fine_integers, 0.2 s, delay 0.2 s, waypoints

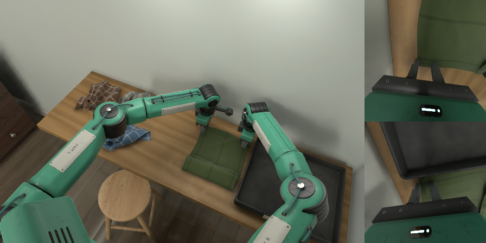R 762 -183 13, 0 -1 -100, -100 -2 0, 25. L 756 3 14, 0 0 -100, -100 0 0, 32. Base. Camera 133 -191 927, 53 26 -80, 44 -90 0
76228,-18341,1346,22375,-22011,150,2541,75574,338,1367,22236,-22170,55,3236,0,0,0

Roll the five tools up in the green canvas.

75931,-18334,1127,22388,-22004,183,1842,75330,322,1252,22234,-22169,55,2436,31,-94,1
